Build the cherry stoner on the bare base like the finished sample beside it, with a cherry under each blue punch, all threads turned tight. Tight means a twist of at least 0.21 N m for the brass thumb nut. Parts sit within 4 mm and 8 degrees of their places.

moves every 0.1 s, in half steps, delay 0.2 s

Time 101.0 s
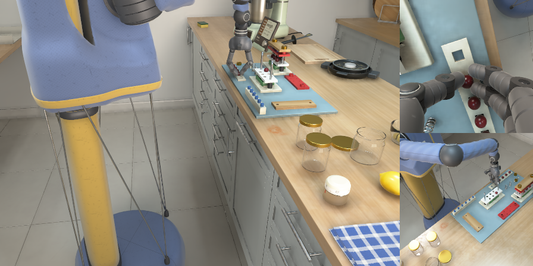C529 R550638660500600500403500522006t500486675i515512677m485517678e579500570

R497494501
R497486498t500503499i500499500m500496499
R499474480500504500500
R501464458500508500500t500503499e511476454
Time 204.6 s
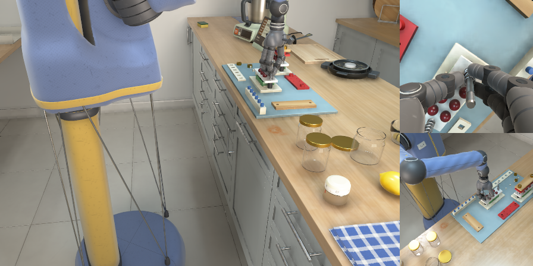C529 R581621614500600500423500436007t500485677i515511678m485517679e586488517

Rt500494500i500509501m500507500
Ri500507500m500504500
Rm500500499
R497494501t500496500i500504500m500501500
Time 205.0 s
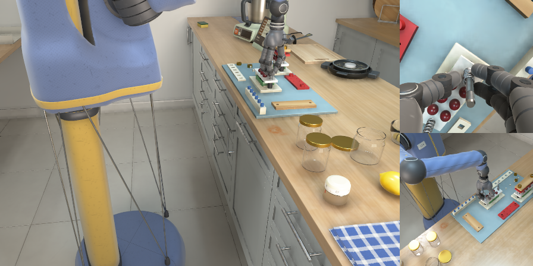C529 R581621614500600500423500436020t500479677i515519678m485522678e586488517

R497484501t500490500i500510500m500508500
R497470501
R497452501
R501434503500502500500i500503500
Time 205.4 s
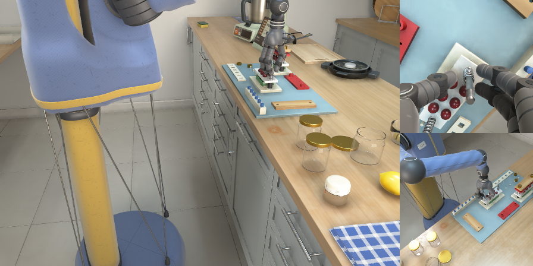C529 R581618614500600500423500436035t500471677i515527678m485528678e585486516

R516424515500510500500e484460499
R537430531500518500500
R564482549500528500500
R582534561500538500500
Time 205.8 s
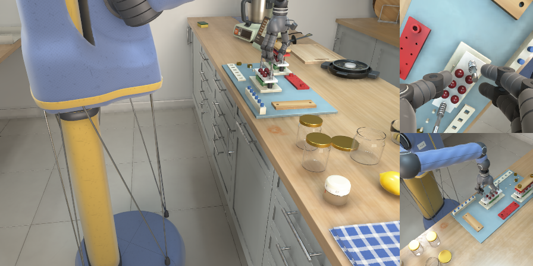C529 R584605616500600501420501440039t500468677i515530678m485530678e583480514

R587566564498540499500e520560575
R584576562498538499500e517564576
R574580555501536498500e516574570
R565582547502532497500e514576559
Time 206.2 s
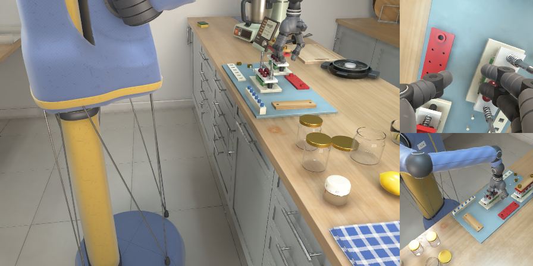C529 R602613629499600500407499464040t500468677i515530678m485530678e585486527

R547576533502524497500e510568550
R529562521502516497500
R512538510
R502516504499502497500
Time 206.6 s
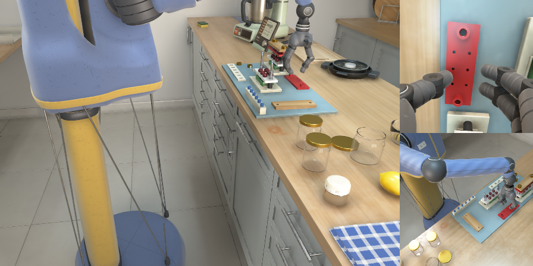C529 R615631639499600500401499486040t500468677i515530678m485530678e588502542

R497504501
hold
hold
hold
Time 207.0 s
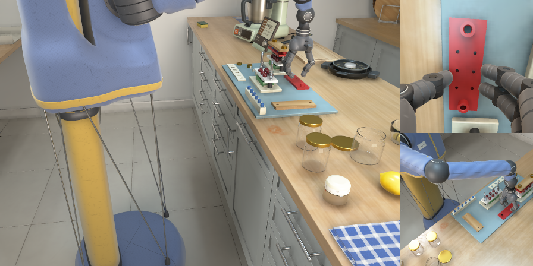C529 R616634639500600500401500487040t500468677i515530678m485530678e588504543

R496502499
R496506499
R496518499
R497526501
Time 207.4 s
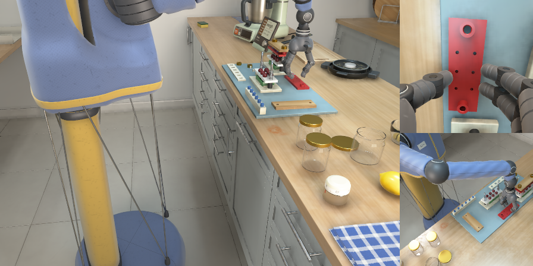C529 R616635639500600500401500487040t500468677i515530678m485530678e588504543

R497518501
hold
hold
Rt500505500i500495500m500495500
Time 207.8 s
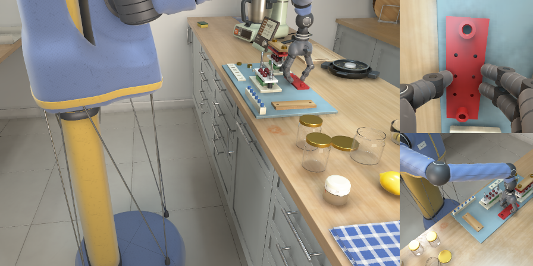C529 R616639639500600500401500487040t500468677i515530678m485530678e588507543

Rt500506500i500494500m500494500
Rt500506500
Rt500502499i500499499m500499499
Rt500509497i500493498m500493498
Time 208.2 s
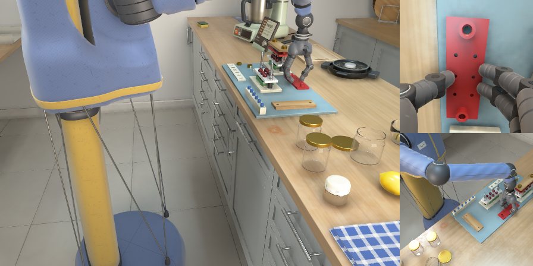C529 R616639639500600500401500487034t500471677i515527679m485527679e588507543

Rt500516494i500488496m500488496
Rt500522492i500483495m500483495
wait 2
R497492501
R497482501
R493458500
R482432498
R459406493e491444477
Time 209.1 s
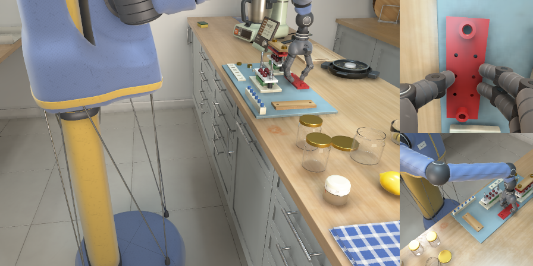C529 R616637639500600500401500487034t500472677i515527679m485527679e588506543

R436392489500498500500e488434471
R416390486e487436465
R402400481e485440464
R392416479e486450470
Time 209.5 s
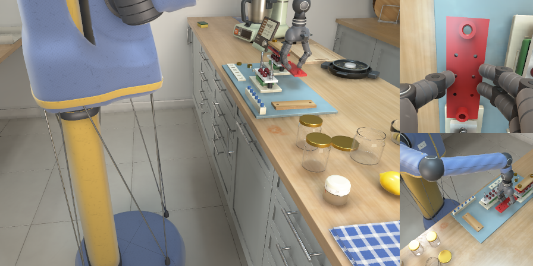C529 R608619637501600501401501486034t500472677i515527679m485527679e586494537

R389432480e489462473
R403462484e488468485
R425490487e484462499
R458504494e488476507
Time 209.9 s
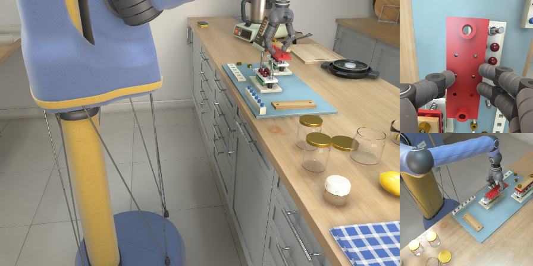C529 R586600633501600501401501486034t500471677i515527679m485527679e583482529

R484508499e499498504
hold
hold
R497498501
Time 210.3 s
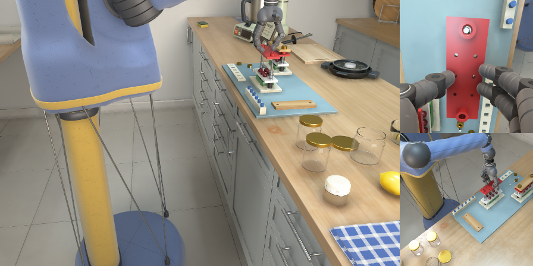C529 R576600631500600500401500486034t500472677i515527679m485527679e581476529

R494496501500498500500
hold
hold
R499498502
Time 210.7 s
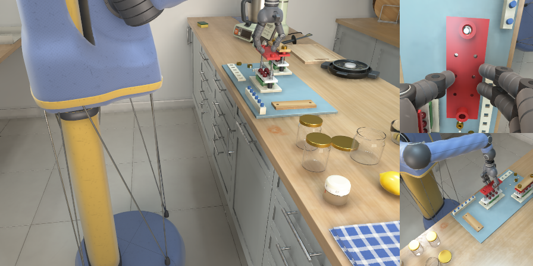C529 R576601631500600500401500485034t500472677i515527679m485527679e581476529

R499502502
R499504502
R497506501
R497506501
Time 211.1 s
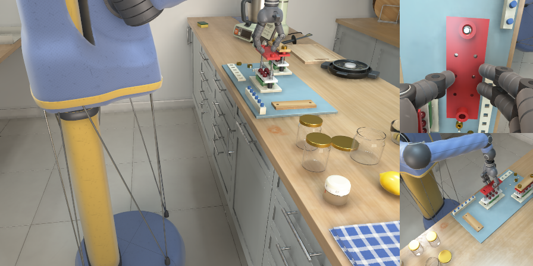C529 R576601631500600500401500485034t500472677i515527679m485527679e581477529

R497508501
R497508501
R497508501
R497508501
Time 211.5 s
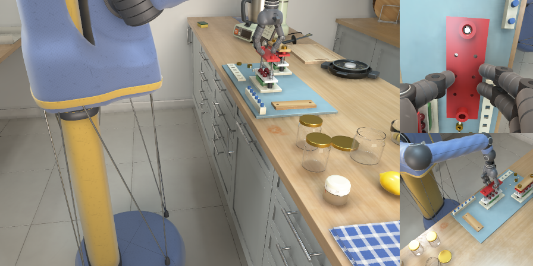C529 R576603631500600500401500485034t500472677i515527679m485527679e582478529

R497508501
R497508501
R496508502
R496506502
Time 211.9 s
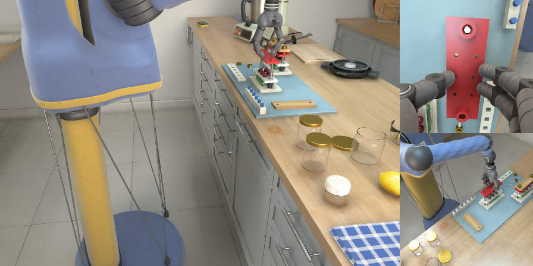C529 R576606631500600500401500485034t500472677i515527679m485527679e582480530

hold
hold
R496498499
R496512499
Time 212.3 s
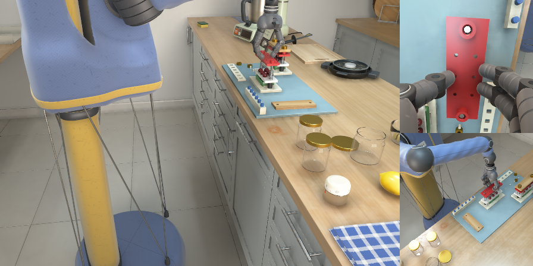C529 R576607631500600500401500485034t500472677i515527679m485527679e583481530

R497526501
R497528501
R496522502e505514508
R496510502
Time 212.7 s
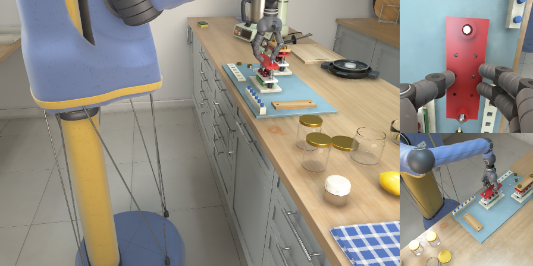C529 R576612631500600500401500485034t500471677i515527679m485527679e584484531

R496500502
hold
hold
Rt500519493i500485495m500486495
R497496501t500509496i500493497m500493497
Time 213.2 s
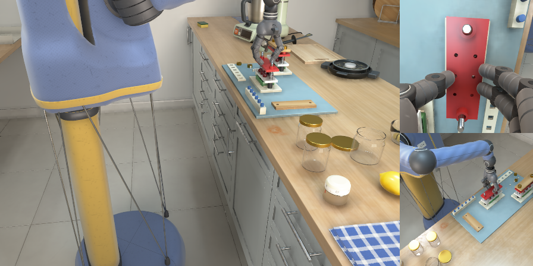C529 R576614631500600500401500485034t500471677i515527679m485527679e584484532

Rt500498499i500503499m500502499
Rt500494500i500506500m500506500
Rt500493500i500507500m500507500
Rt500495500i500504500m500505500
R497496501t500505500i500495500m500495500
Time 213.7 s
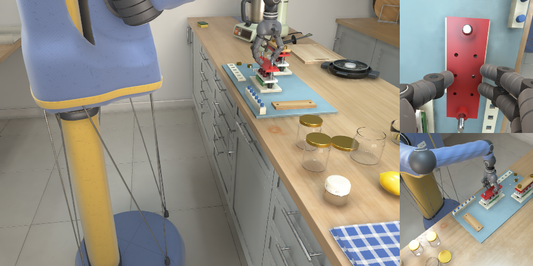C529 R576614631500600500401500485040t500468676i515531678m485530678e584484531

R497486501t500502500i500499500m500499500
R496472499t500505499i500496499m500495499
R493454486t500503500i500497500m500497500
R490442465500498500500t500504500i500495500m500495500
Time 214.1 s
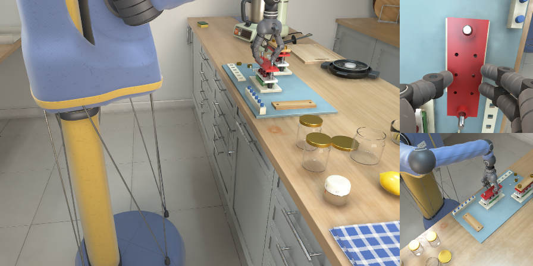C529 R576611631500600500401500485039t500469676i515530678m485530678e583483531

R484448425t500504500e490468420
R475466388500496500500t500504500i500495500m500495500e491478389
R472486372499494502500t500504500i500495500m500495500e493492376
R472504367499494502500t500504499i500497499m500497499
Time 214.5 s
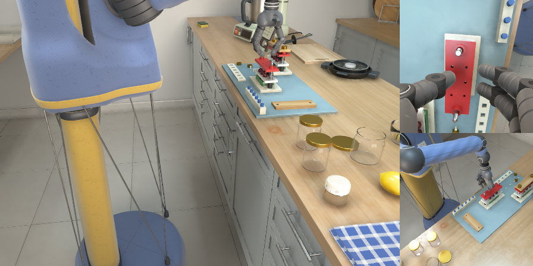C529 R573601615501600501401501483029t500474676i515525678m485525678e581476513

R473520370497496501500t500511496i500491497m500491497
R472532372497496501500t500501500i500498500m500498500e490530381
R471542376497494501500t500505499i500495499m500495499e486536383
R473550380t500498502i500501501m500501501e484544386
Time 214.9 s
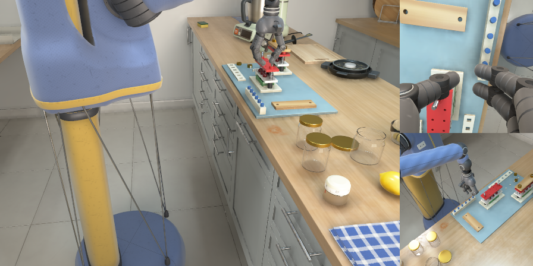C529 R568605586500600501402501480014t500482674i515518676m485518676e579479485

R475564388499496502500t500497502i500503501m500503501e484556394
R478574399499496502500
R482576429t500497501
R489568462498498499500
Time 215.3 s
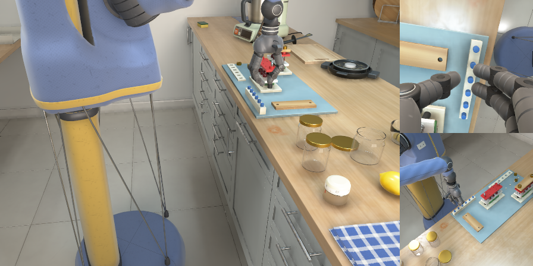C529 R563617563500600501403500476018t500479676i515520677m485520677e576487467

R496542488
R497518498
hold
hold
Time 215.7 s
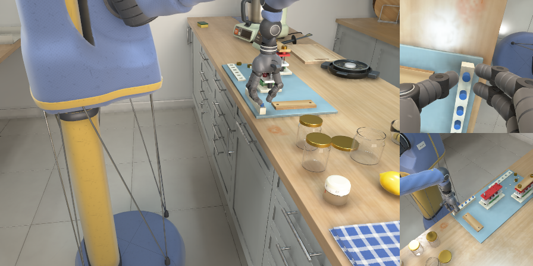C529 R562630555500600501403500475022t500477677i515521678m485521678e576498459

hold
R499498502
hold
hold
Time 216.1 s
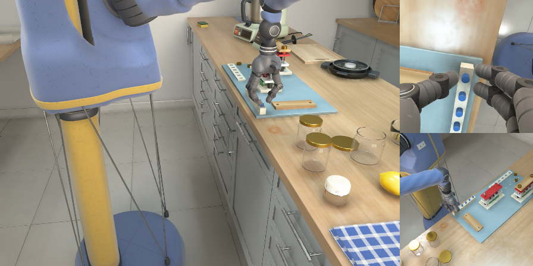C529 R561630555500600501403500475022t500477677i515521678m485521678e576498459

hold
hold
R498498503
hold
hold
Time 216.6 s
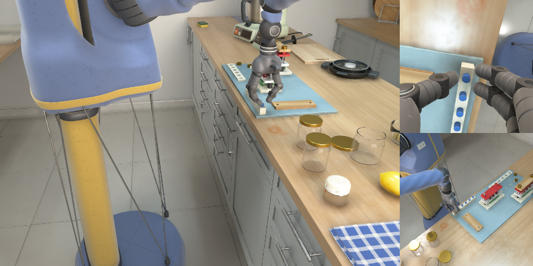C529 R562630555500600501403500475022t500477677i515521678m485521678e576498459

R497496501
R496504499
R496520499e502508504
R497522501e503512502
R496510502
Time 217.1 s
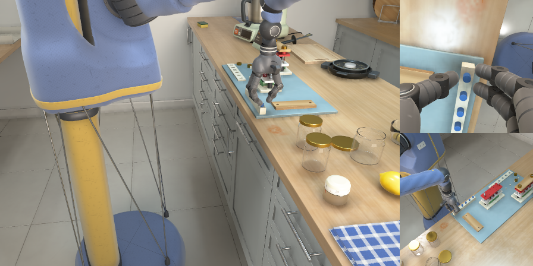C529 R561631555500600500403500475022t500477677i515521678m485521678e577499460

hold
hold
hold
hold
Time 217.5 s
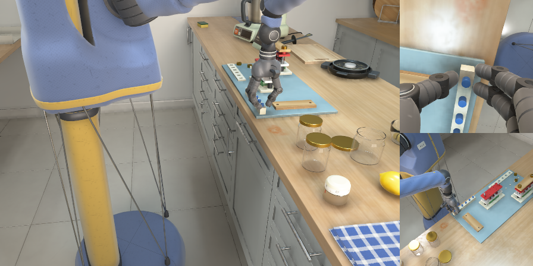C529 R561634555500600500403500475022t500477677i515521678m485521678e577500460

Rt500504500i500497500m500497500
Rt500505500i500496500m500496500
Rt500505500i500496500m500496500
Rt500505500i500496500m500496500
Rt500505500i500496500m500496500
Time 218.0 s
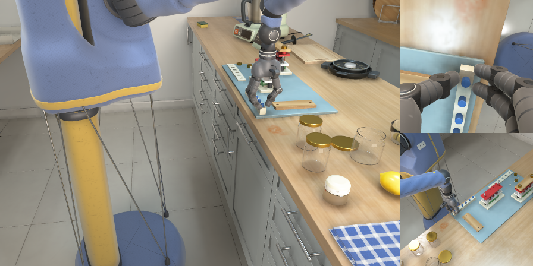C529 R561634555500600501403500475015t500481677i515519678m485519678e577500460

Ri500496500m500496500
Rt500501499i500499500m500499500
Rt500503498i500499499m500498499
Rt500504498i500499499
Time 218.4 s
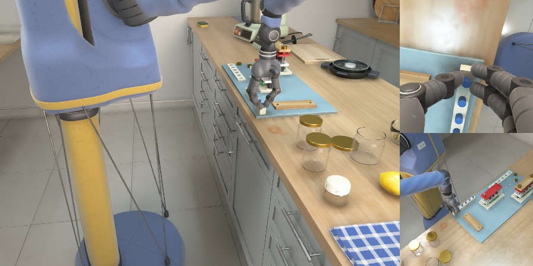C529 R561634555500600501403500475008t500485677i515514678m485515678e577500460

Rt500505498i500498499m500497498
Rt500504499
Rm500496499
hold
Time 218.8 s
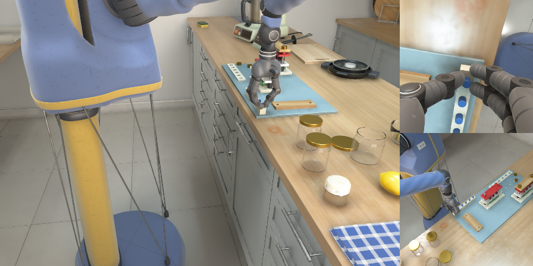C529 R561634555500600501403500475006t500486676i515513677m485515677e577500460

hold
hold
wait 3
R496482499
R496466499
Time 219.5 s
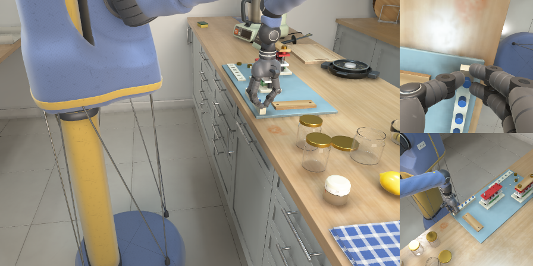C529 R561634555500600501403500475005t500486676i515513677m485515678e577500460

R497452501
R498444506
R504440531499504502500e496464521
R511440564499506502500e508454553
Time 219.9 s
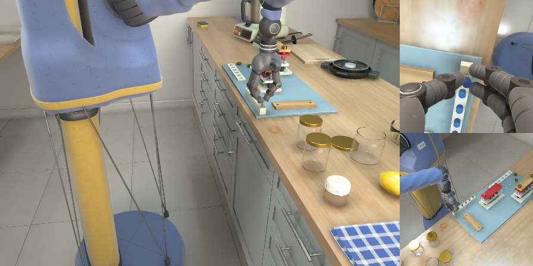C529 R561625555500600501403500475005t500487676i515513677m485515678e575495458

R519442599498506499500e520452582
R521446614498506499500e522458601
R523450622500508500500e519464606
R523454622500508500500e516470604
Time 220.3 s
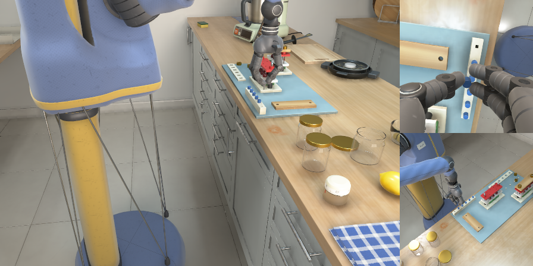C529 R565612574500600500402500480005t500487676i515513677m485515678e579484477

R524458624501508498500e512476606
R523460625503508499500e509482606
R524466628503508499500e506488607
R524472628501508498500e504494610
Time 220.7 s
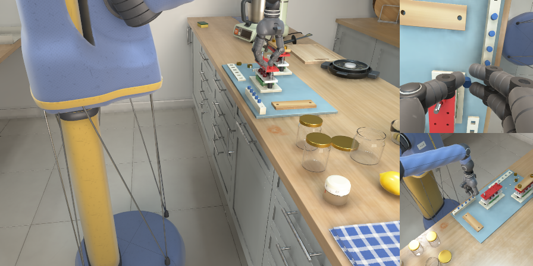C529 R571603602499600500401499486005t500487676i515513677m485515678e581477502

R524480628501508498500e500500613
R523490625501508498500e498506609
R517510597501506498500e501518587
R511526564501504498500e505526558
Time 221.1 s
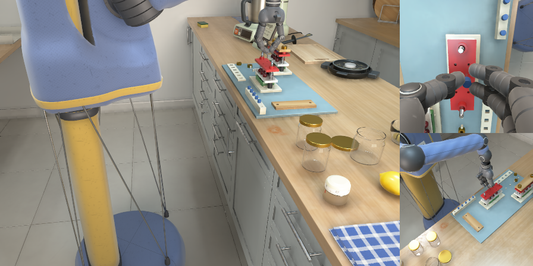C529 R577599630499600499400499492005t500487676i515513677m485515678e581476528

R504524527e507524526
R499516504e507516504
hold
hold
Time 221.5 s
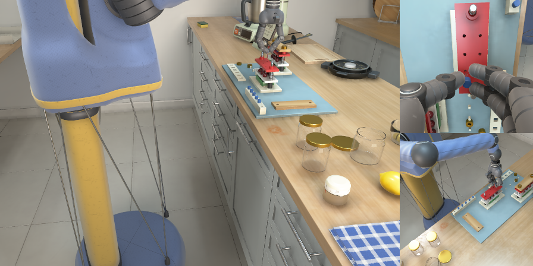C529 R579605638499600499400499494005t500487676i515513677m485515678e581480537

R496498502501500498500
hold
R497500501
R499508502
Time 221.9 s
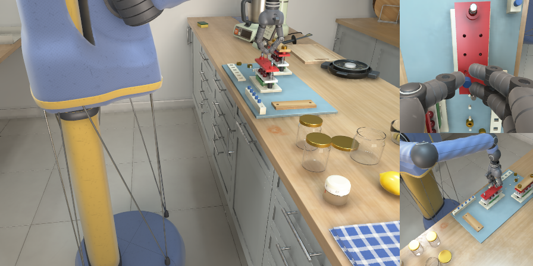C529 R579605638500600500400500494005t500487676i515513677m485515678e581480537

R498516503i500499500m500495498
R498516503
R497512501
R497512501
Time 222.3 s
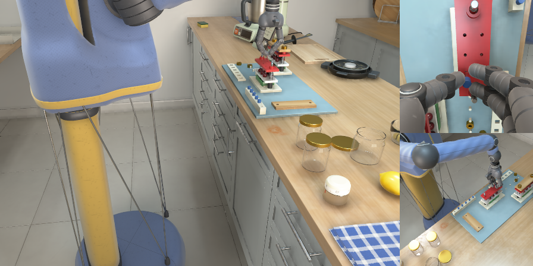C529 R579608639500600500400500494005t500487676i515512677m485515678e582482537

R497514501
R498518499
R500518500
hold
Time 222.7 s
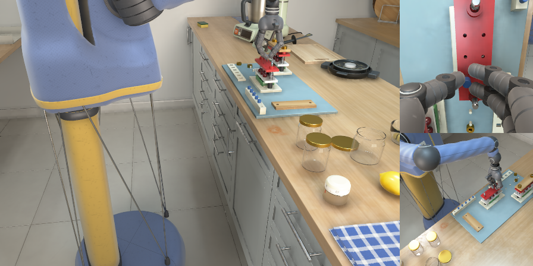C529 R579612638500600500400500494005t500487676i515512677m485515678e583484538

R496500502
hold
hold
R497498501t500502499m500496498
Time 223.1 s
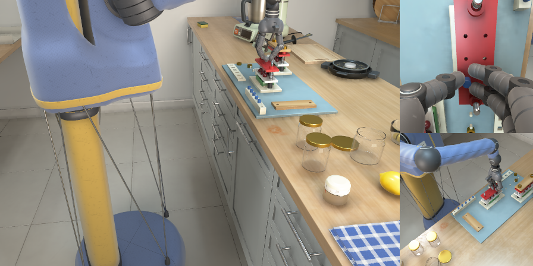C529 R579613638500600500400500494005t500487676i515512677m485515678e583485538

Rt500501500m500499500
Rt500499500i500501500m500501500
Rt500498500i500503500m500502500
Rt500498500i500502500m500502500
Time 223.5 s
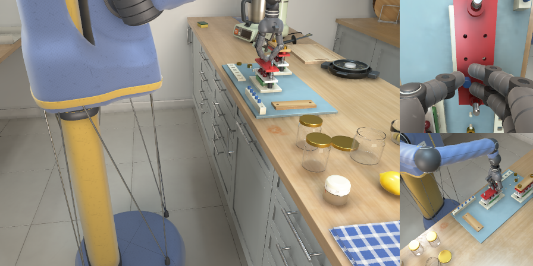C529 R579613638500600500400500494005t500486676i515512677m485516678e583485538

hold
Rt500498500i500501500
Rt500498500i500502501m500499500
R497494501t500495500i500506501m500503500
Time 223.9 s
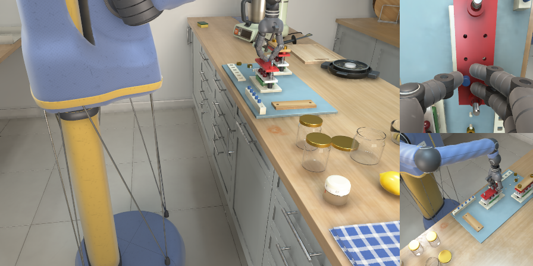C529 R579613638500600500400500494010t500483676i515514677m485518678e583485538

R497484501t500494500i500507501m500504500
R494476498
R482476481e496482481
R467480459
R449490436500502500500
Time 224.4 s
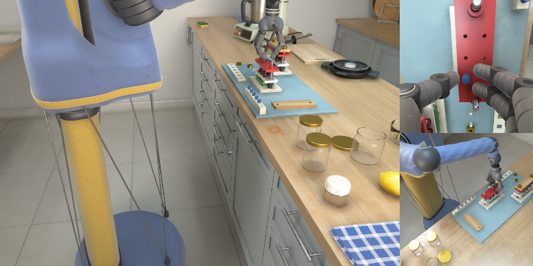C529 R579610638500600500400500494021t500477676i515521678m485521678e583482536

R435504417
R430518409499502502500e509510432
R431532412e509518439
R438552423499502502500e513534451
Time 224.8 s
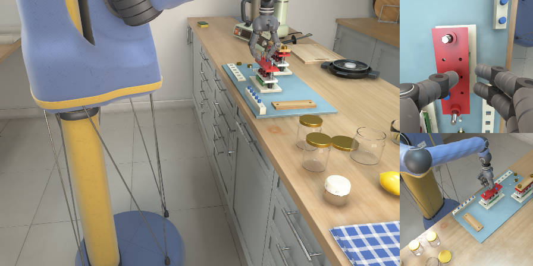C529 R567610622501600501400501495022t500477676i515521678m485521678e584482522

R448568437e516548468
R464568460e517550485
R482560481e514544497
R492538495
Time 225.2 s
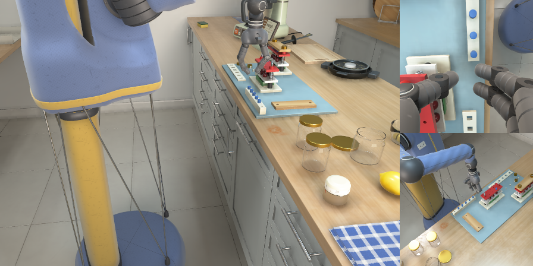C529 R556620607500600501400501496022t500477676i515521678m485521678e586487515

R496516499
R497504501
hold
hold
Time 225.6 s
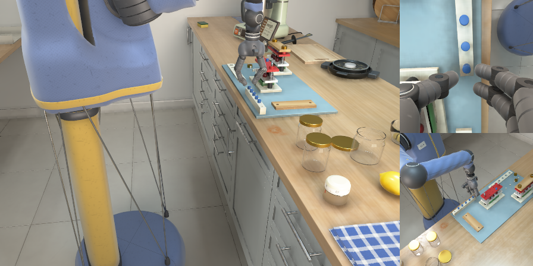C529 R554630605500600500400500496022t500477676i515521678m485521678e588494515

R497512501
R497526501
R497520501
hold
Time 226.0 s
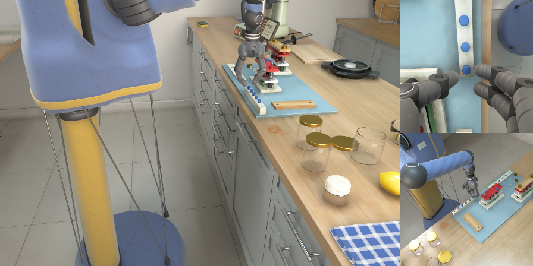C529 R554632605500600500400500496022t500477676i515521678m485521678e589496516

hold
Rt500504500i500496500m500496500
Rt500505500i500495500m500495500
Rm500495500
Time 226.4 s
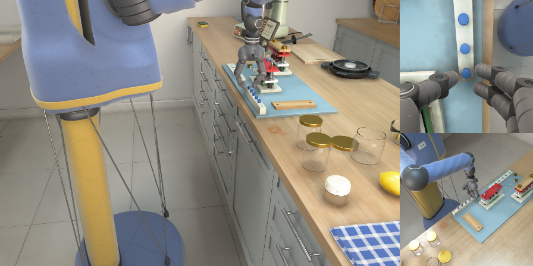C529 R554634605500600500400500496022t500477676i515521678m485521678e589497516

Rt500505500i500495500m500495500
Rt500505500i500495500m500495500
Rt500501500i500499500m500499500
Rt500503499i500498499m500497499
